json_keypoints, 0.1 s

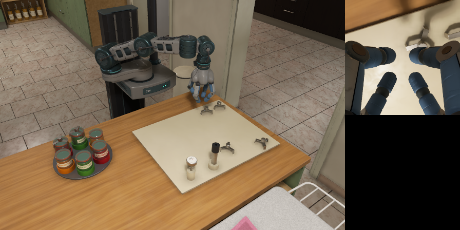R 488 98 111, -1 0 -100, 90 44 -1, 33, tips 0 -26 158, 26 0 157, 0 26 157, -26 0 158. Base. Camera 1382 -676 847, -67 46 -58, 56 83 0
{"arm": {"points": [488.4, 98.3, 230.6, 463.8, 86.5, 110.8, 511.2, 110.1, 110.4], "thumb": [0.0, -25.8, 157.6], "index": [25.9, 0.0, 157.4], "middle": [0.0, 26.2, 157.3], "ring": [-25.8, 0.0, 157.6]}, "base": [0.0, 0.0, 0.000]}

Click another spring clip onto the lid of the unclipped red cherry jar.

{"arm": {"points": [493.6, 129.9, 223.5, 469.8, 118.7, 103.4, 517.2, 142.4, 103.5], "thumb": [0.0, -25.4, 156.9], "index": [25.8, 0.0, 157.5], "middle": [0.0, 26.4, 157.2], "ring": [-25.7, 0.0, 157.7]}, "base": [0.1, -0.1, 0.000]}
